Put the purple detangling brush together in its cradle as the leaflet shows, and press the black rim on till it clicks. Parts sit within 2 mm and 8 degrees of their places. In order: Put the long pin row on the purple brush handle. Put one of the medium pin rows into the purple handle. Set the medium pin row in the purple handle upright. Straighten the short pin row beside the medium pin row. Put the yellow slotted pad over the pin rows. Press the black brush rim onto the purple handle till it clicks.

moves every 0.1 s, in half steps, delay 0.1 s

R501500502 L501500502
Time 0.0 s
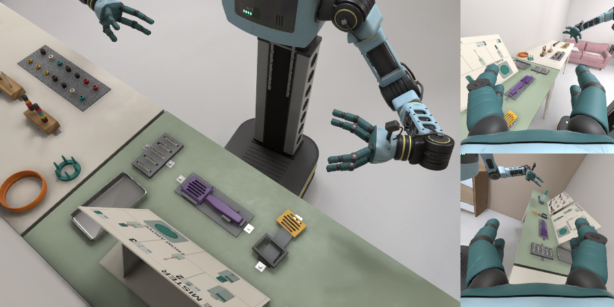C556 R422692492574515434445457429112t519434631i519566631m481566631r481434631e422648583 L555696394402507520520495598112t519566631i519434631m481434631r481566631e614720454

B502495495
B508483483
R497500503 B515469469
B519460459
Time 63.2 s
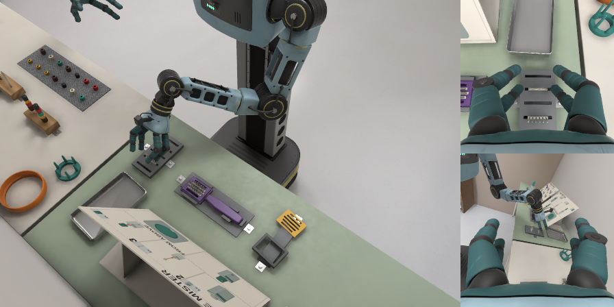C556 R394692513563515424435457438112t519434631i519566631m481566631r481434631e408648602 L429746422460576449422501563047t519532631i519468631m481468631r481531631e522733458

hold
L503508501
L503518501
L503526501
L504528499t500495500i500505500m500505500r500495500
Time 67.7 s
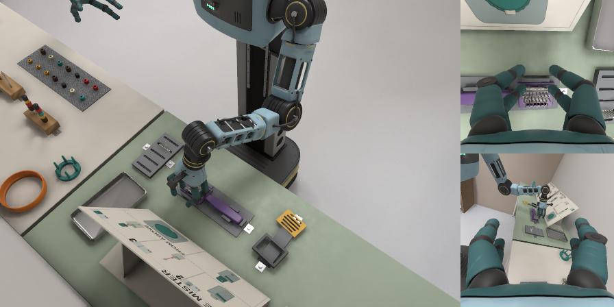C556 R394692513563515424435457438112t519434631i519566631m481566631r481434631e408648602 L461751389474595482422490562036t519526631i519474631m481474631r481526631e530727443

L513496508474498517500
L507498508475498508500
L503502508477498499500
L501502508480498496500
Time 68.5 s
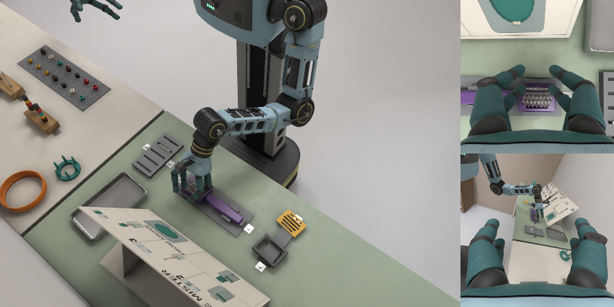C556 R394692513563515424435457438112t519434631i519566631m481566631r481434631e408648602 L462751391466584458422500562036t519526631i519474631m481474631r481526631e540733451

L506502504495500504500
hold
hold
hold
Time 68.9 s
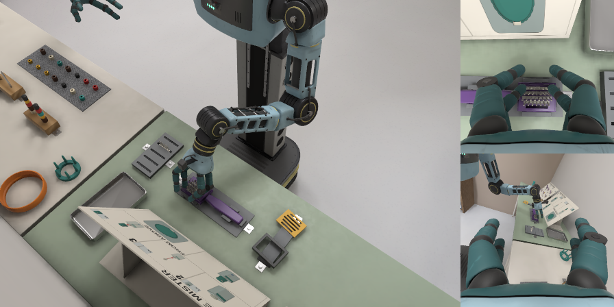C556 R394692513563515424435457438112t519434631i519566631m481566631r481434631e408648602 L462751392465582455421500562036t519526631i519474631m481474631r481526631e543734452

Lt500504500i500496500m500497500r500504500
Lm500496500
Lt500504500r500504500
hold
L502496499r500501500
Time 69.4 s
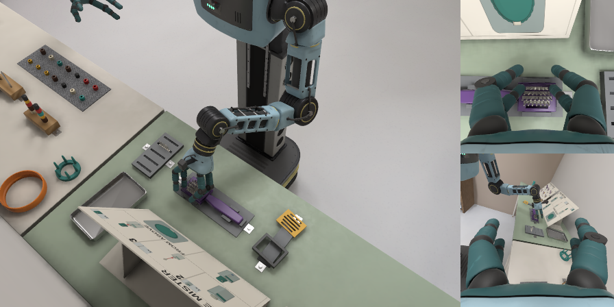C556 R394692513563515424435457438112t519434631i519566631m481566631r481434631e408648602 L463751392465582455421500562041t519529631i519471631m481471631r481529631e543734452

L505484503495500504500
L508472506490500508500
L513466513482502515500
L516464516477502520500
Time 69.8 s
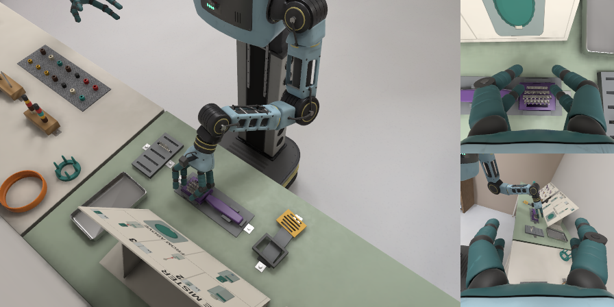C556 R394692513563515424435457438112t519434631i519566631m481566631r481434631e408648602 L463748392463580452422500562043t519530631i519470631m481470631r481530631e544734453

L513476514480500517500
L509486508489500510500
hold
hold
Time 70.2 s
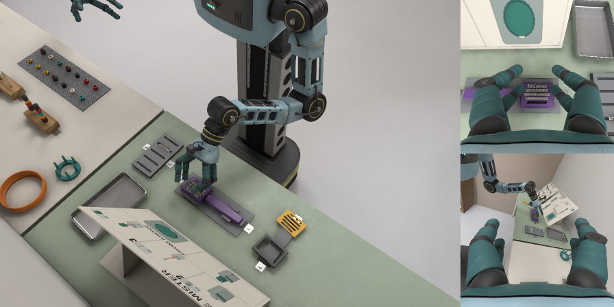C556 R394692513563515424435457438112t519434631i519566631m481566631r481434631e408648602 L464744394456571445422500562043t519530631i519470631m481470631r481530631e550736457

hold
hold
L489500523502500499500t500502500i500498500m500498500r500502500
L474502547
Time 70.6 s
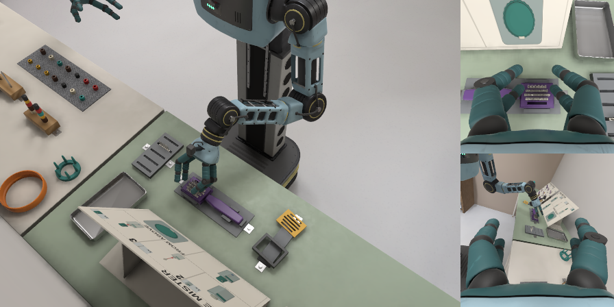C556 R394692513563515424435457438112t519434631i519566631m481566631r481434631e408648602 L464744394456571445422500562043t519530631i519470631m481470631r481530631e550736458

L454504575503500497500
L443504593e457510527
L434504605503500497500e451510529
L434504609504500499500
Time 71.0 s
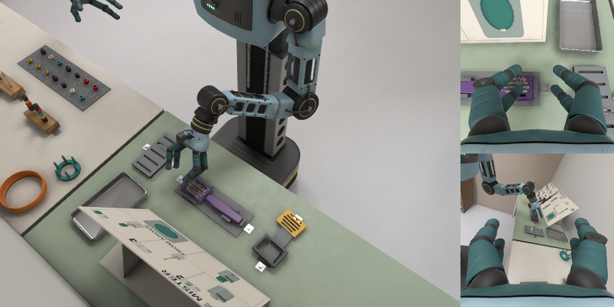C556 R394692513563515424435457438112t519434631i519566631m481566631r481434631e408648602 L456745406457572446422501562047t519532631i519469631m481468631r481532631e545737461

L438504603504500499500
L443502593504500499500
L450502582
L458500569504502499500e459498522
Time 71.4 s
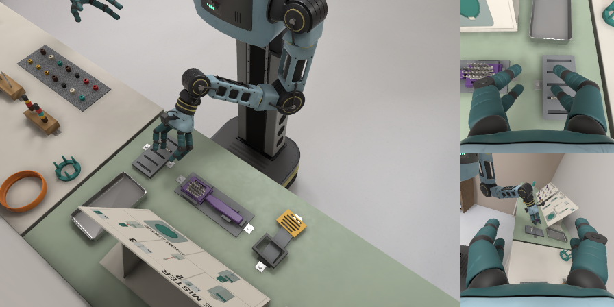C556 R394692513563515424435457438112t519434631i519566631m481566631r481434631e408648602 L445746423458574447422500562047t519532631i519469631m481468631r481532631e536738467

L468502555503502497500e467496515
L476502540e473496509
L487502523504500499500
L496498512
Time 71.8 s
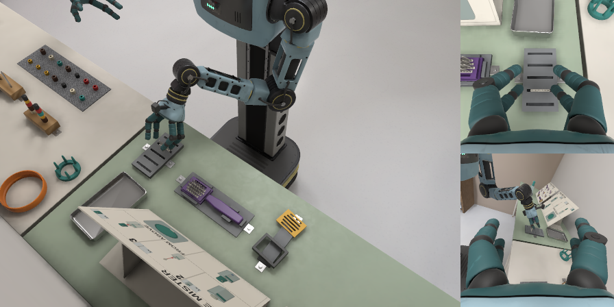C556 R394692513563515424435457438112t519434631i519566631m481566631r481434631e408648602 L439746433459575448422501563047t519532631i519469631m481468631r481532631e530738471

hold
L503498501
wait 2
L502510499
L504520499500502500500
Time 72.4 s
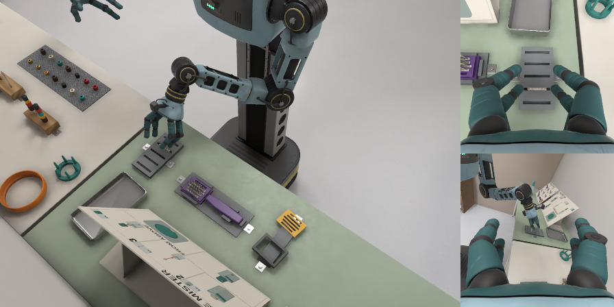C556 R394692513563515424435457438112t519434631i519566631m481566631r481434631e408648602 L438746434459576449422500562047t519532631i519469631m481468631r481532631e529738471

L504526499
L504526499t500495500i500505500m500505500r500495500
L502522499
L502516499t500495500i500505500m500505500r500495500
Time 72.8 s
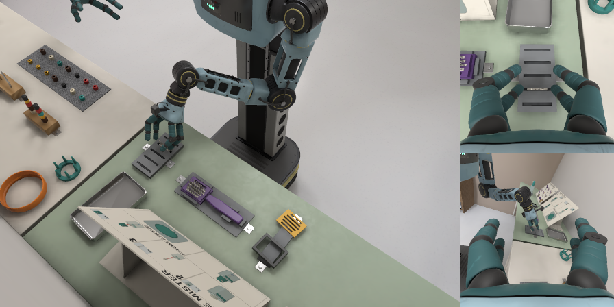C556 R394692513563515424435457438112t519434631i519566631m481566631r481434631e408648602 L438749433459576450422500563047t519532631i519469631m481468631r481532631e531738472

Lt500498500i500502500
Lt500498500i500502500m500502500r500498500
L503500501t500499500i500501500
hold
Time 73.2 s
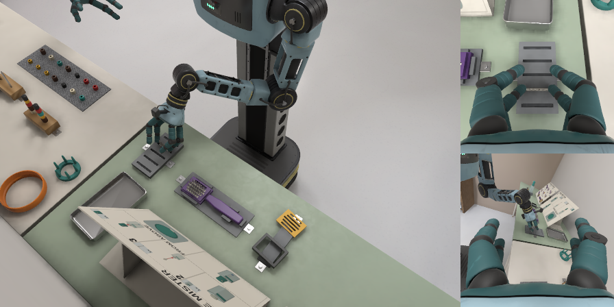C556 R394692513563515424435457438112t519434631i519566631m481566631r481434631e408648602 L438752433459576450422500563037t519526631i519473631m481473631r481527631e531738472

hold
hold
hold
L504482499
L506466498498500501500
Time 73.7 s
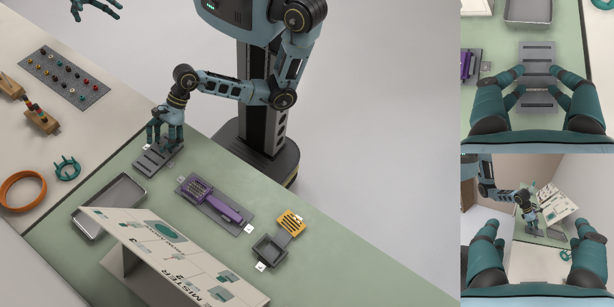C556 R394692513563515424435457438112t519434631i519566631m481566631r481434631e408648602 L438752433459576450422500563036t519526631i519474631m481474631r481526631e531738472

L517450488495500504500
L532446476492500507500e517500482
L555458456486500513500
L575474441480500517500
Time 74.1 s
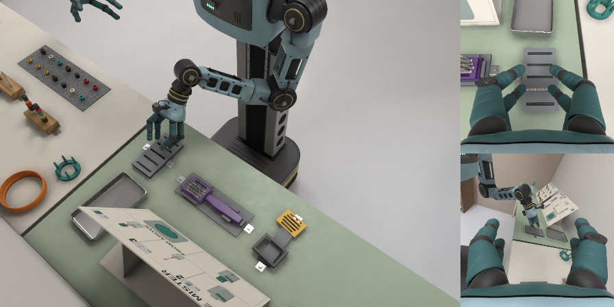C556 R394692513563515424435457438112t519434631i519566631m481566631r481434631e408648602 L440745432458574448422500563036t519526631i519474631m481474631r481526631e532738471

L590488429475498519500
L595494425474498522500e630490483
L591496427472498522500e635480486
L588498430472500522500
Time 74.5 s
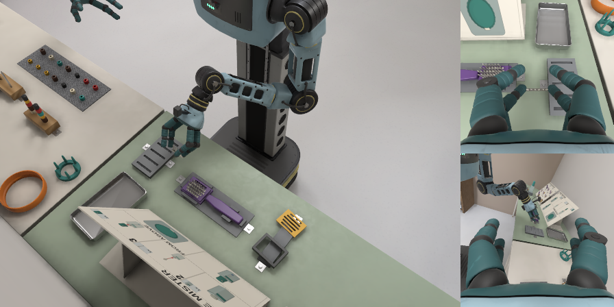C556 R394692513563515424435457438112t519434631i519566631m481566631r481434631e408648602 L454742420451562439422500563036t519526631i519474631m481474631r481526631e549739468

L579502435472500522500
L569506443473500520500
L554514452478500516500
L537522460483500512500e544482512
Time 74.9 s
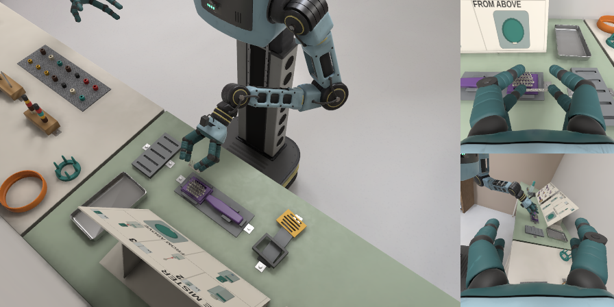C556 R394692513563515424435457438112t519434631i519566631m481566631r481434631e408648602 L467741409444545431422500563036t519526631i519474631m481474631r481526631e570733468

L518528471e519492506
L506528479495498504500e501500504
L499518490
hold
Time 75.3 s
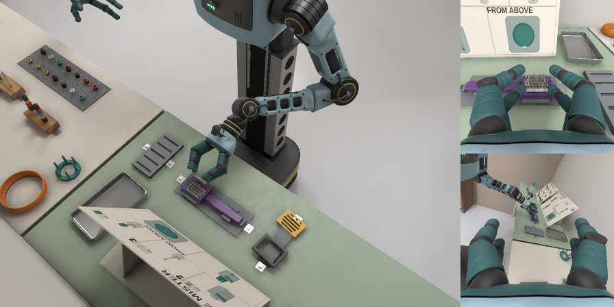C556 R394692513563515424435457438112t519434631i519566631m481566631r481434631e408648602 L471745403442537428422500563036t519526631i519474631m481474631r481526631e575731469

L502502499
hold
hold
L504502499505500509500
L505506496511500515500
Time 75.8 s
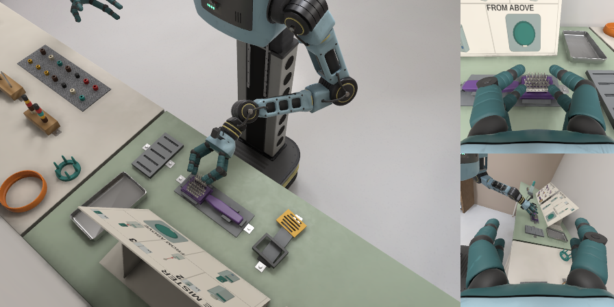C556 R394692513563515424435457438112t519434631i519566631m481566631r481434631e408648602 L471746402442536427422500562036t519526631i519474631m481474631r481526631e574732470

L507510496511500513500
L508510497507500508500
L503506497506502500500
L503502495511502494500
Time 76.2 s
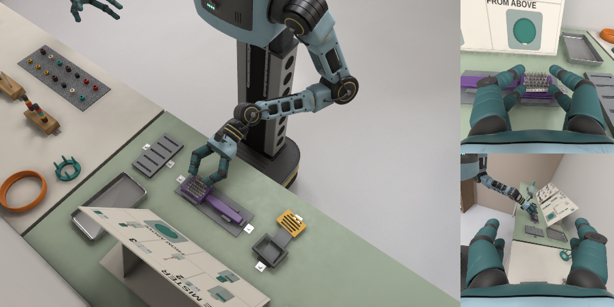C556 R394692513563515424435457438112t519434631i519566631m481566631r481434631e408648602 L472748402439536429422492562036t519526631i519474631m481474631r481526631e575731471

L499500492519502487500
L499498490525504481500
L497498491526504478500
L497498491524504477500e481486432
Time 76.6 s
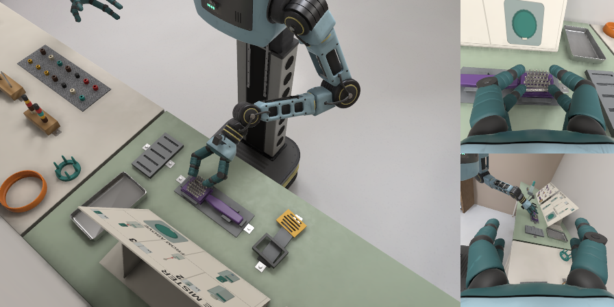C556 R394692513563515423435457438112t519434631i519566631m481566631r481434631e408648602 L471749401441546433422490562036t519526631i519474631m481474631r481526631e575730464

L496500495513502477500
L493500498504502475500
L494502500505502477500
L491502499509502478500
